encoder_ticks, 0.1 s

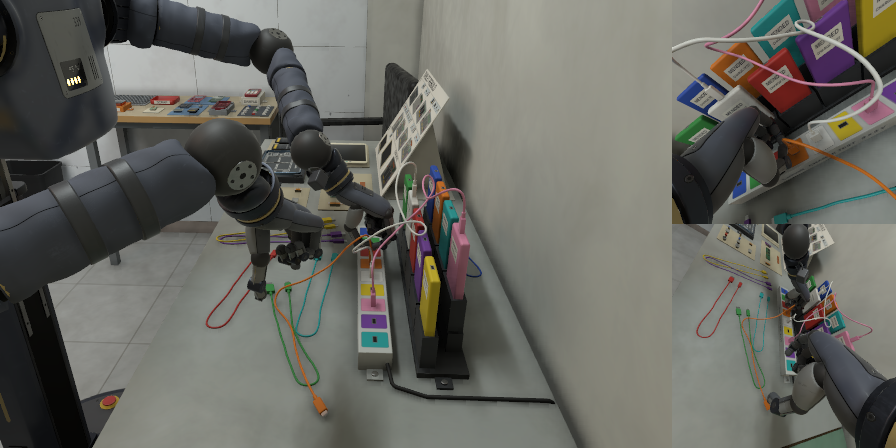R joints 27 58 -31 117 80 -69 -26, 444 -217 913, 0 0 -100, 42 91 0, 44, tips 15 7 120, 15 87 121, 6 44 74, -10 40 66, -22 39 59. L joints 74 27 -109 94 27 -57 96, 578 68 798, 7 -7 -99, -100 1 -7, 0, tips 17 -41 105, 19 -50 107, 6 -45 63, -10 -43 56, -22 -42 51. Torso joints 705. Base. Camera 536 -781 1265, -3 90 -44, 100 4 1
2356,2707,1696,3378,2960,1263,1750,44,15,7,120,15,87,121,6,44,74,-10,40,66,-22,39,59,2890,2359,811,3112,2350,1402,3145,0,17,-41,105,19,-50,107,6,-45,63,-10,-43,56,-22,-42,51,705,0,0,2048

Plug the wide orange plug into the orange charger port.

2359,2704,1695,3373,2961,1261,1748,44,15,7,120,15,87,121,6,44,74,-10,40,66,-21,39,59,2876,2352,808,3093,2342,1411,3147,1,21,-63,88,25,-29,89,6,-44,63,-10,-43,56,-21,-42,51,704,0,0,2048
